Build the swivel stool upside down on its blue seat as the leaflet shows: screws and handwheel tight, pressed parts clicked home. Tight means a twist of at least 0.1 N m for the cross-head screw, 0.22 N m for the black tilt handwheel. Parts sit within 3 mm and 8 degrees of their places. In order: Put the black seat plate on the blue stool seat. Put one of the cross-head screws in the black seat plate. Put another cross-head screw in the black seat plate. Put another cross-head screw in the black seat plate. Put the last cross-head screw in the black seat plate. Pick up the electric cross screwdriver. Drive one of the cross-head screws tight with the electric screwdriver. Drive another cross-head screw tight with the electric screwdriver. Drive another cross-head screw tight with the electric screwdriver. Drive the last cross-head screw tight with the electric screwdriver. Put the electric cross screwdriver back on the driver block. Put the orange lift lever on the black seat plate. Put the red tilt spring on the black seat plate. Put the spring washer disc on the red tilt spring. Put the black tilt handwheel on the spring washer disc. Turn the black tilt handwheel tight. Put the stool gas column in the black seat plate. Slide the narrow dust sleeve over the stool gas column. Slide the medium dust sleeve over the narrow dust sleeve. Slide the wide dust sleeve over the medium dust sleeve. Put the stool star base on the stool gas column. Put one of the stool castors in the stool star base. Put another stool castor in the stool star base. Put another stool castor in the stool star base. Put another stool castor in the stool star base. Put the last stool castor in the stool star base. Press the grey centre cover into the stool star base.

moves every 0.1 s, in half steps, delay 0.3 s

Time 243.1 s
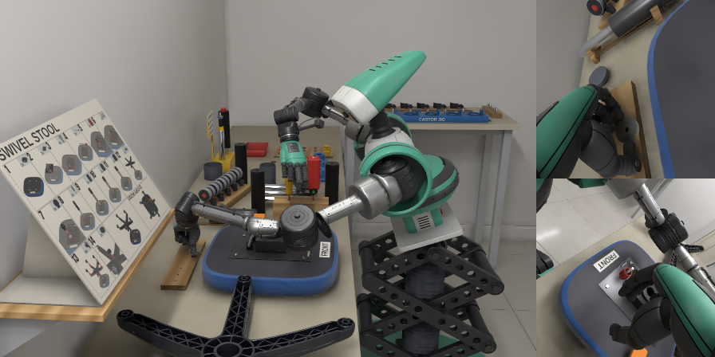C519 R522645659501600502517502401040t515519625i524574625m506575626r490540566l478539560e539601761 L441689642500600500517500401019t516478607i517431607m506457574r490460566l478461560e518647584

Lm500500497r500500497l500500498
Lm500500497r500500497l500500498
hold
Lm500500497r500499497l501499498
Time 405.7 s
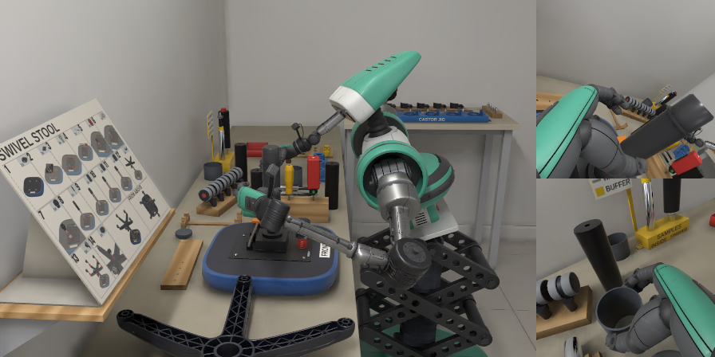C519 R496673799441565452436500577060t515506625i523581625m506581625r490540561l480539555e606593793 L495628608534514593594500466076t515499625i523408625m507408625r490460566l479461560e579657552

R508418455501484503500r500501498l500501499e569548495 L492498423
R511414445501482503500e556540494 L493498428
R510410443502480501500e541532493 L494500435
R507406444501478503500r499501499l500501499 L497500450e485492499
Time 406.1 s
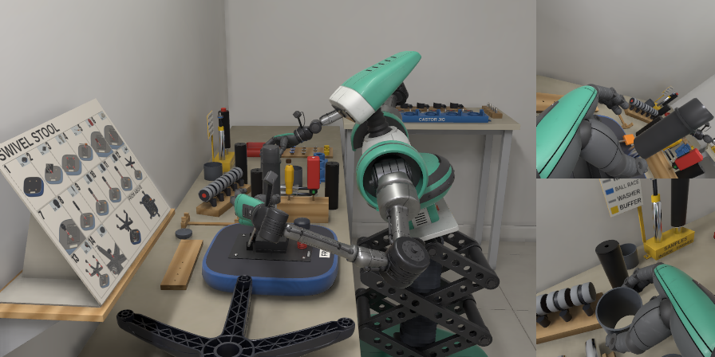C519 R497659794443564449432499573060t515506625i523581625m506581625r490540559l479539553e617597791 L493628594534514593594500466076t515499625i523408625m507408625r490460566l479461560e577655551

R504406446499478502500 L498500468e485504504
R495406455499478506500 L499498484e490502502
R484412468497474512500r500501499l500501499 L499500493e496500500
R472416480493472519500
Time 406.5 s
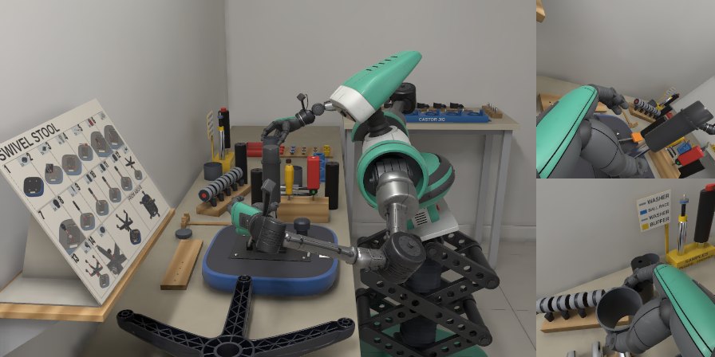C519 R500640782450564441422497562060t515506625i523581625m506581625r490541557l479540552e627603790 L492628581534514593594500466076t515499625i523408625m507408625r490460566l479461560e574652550

R465420490490472522500
R470428483491470518500
R482434469494470513500
R501440447497470505500
